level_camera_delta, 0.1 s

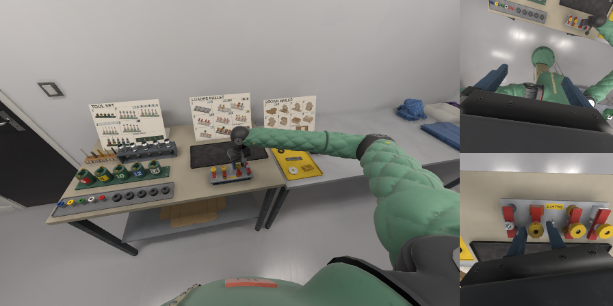R 46 646 541, 0 100 0, -91 0 -42, 40. L -320 -130 226, 0 100 0, 98 0 17, 110. Base. Head -10 45. Camera 740, 0 71 70, 100 0 0

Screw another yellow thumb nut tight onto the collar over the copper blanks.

R500499500500445500500 L500500500 B500500500
